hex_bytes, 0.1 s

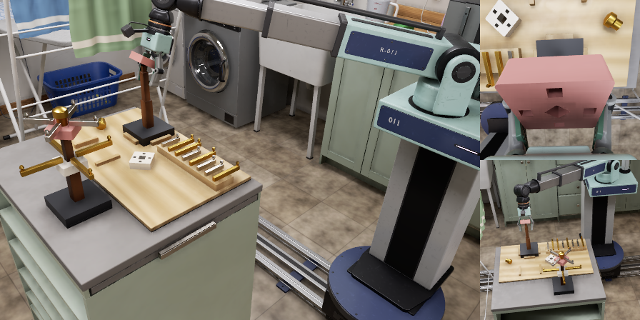R -241 453 1129, -24 94 -24, -69 1 72, 57. Base. Camera 635, 2 53 85, 100 -4 0

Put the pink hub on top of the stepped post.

7FC7FB7FE7FA7C57FD6BF800800800
